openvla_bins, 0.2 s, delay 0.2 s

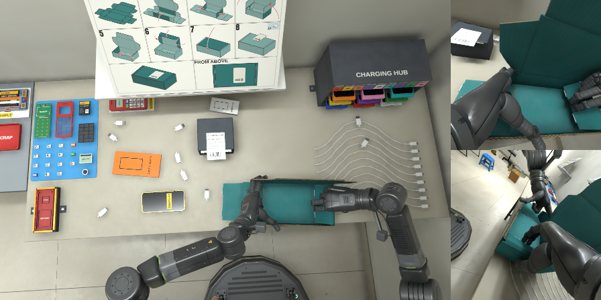R 321 183 1106, -16 22 96, -99 -6 -15, 41, tips 15 17 125, 23 73 125, 6 74 125, -10 40 63, -21 40 57. L 155 170 1107, 77 6 64, 20 92 -33, 96, tips 19 38 105, 21 -130 107, 5 -131 108, -9 -33 67, -20 -33 63. Base. Camera 1984, 0 -22 -98

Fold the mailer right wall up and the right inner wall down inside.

128 128 129 128 132 127 60 128 129 128 128 127 128 128 127 128 128 128 127 128 128 128 128 128 128 128 128 128 255 128 128 128 128 128 128 128 128 128 128 128 128 128 128 128 128 128 128
